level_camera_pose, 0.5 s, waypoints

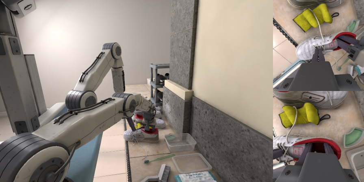R 76 544 820, 7 95 30, 95 3 -32, 39. L -37 503 827, 34 94 -5, 87 -33 -37, 1. Camera 579, -1 27 96, 100 3 0
R519636455507595530595503468039 L491626457534594495587467463001

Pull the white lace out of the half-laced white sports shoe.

R519637455506595531595504469041 L487625449529595487586469460000
